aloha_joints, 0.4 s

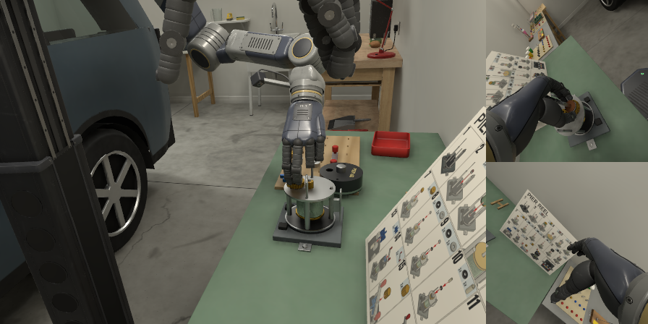R joints 93 49 -53 120 60 -100 1, 369 -393 1248, 0 0 -100, 100 0 0, 96, tips 15 -12 123, 21 106 124, 4 106 125, -13 107 122, -28 104 102. L joints 22 33 -67 70 66 -70 -71, 415 -19 969, 0 -2 -100, 19 98 -2, 24, tips 15 -27 125, 24 -66 126, 7 -66 126, -10 -41 66, -22 -39 59. Torso joints 818. Base. Camera 389 -649 1288, -11 90 -42, 99 8 -8
[0.390, 0.578, -1.166, 1.222, 1.155, -1.217, -1.244, 0.25, 0.015, -0.027, 0.125, 0.024, -0.066, 0.126, 0.007, -0.066, 0.126, -0.010, -0.041, 0.066, -0.022, -0.039, 0.059, 1.617, 0.853, -0.923, 2.103, 1.054, -1.738, 0.010, 1.00, 0.015, -0.012, 0.123, 0.021, 0.106, 0.124, 0.004, 0.106, 0.125, -0.013, 0.107, 0.122, -0.028, 0.104, 0.102, 0.818, 0.000, 0.000, 0.000]

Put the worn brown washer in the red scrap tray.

[0.390, 0.578, -1.166, 1.222, 1.155, -1.217, -1.244, 0.07, 0.015, -0.034, 0.123, 0.024, -0.063, 0.125, 0.006, -0.063, 0.125, -0.010, -0.041, 0.064, -0.021, -0.039, 0.058, 1.617, 0.853, -0.923, 2.103, 1.054, -1.738, 0.010, 1.00, 0.015, -0.012, 0.123, 0.021, 0.106, 0.124, 0.004, 0.106, 0.125, -0.013, 0.107, 0.122, -0.028, 0.104, 0.102, 0.818, 0.000, 0.000, 0.000]
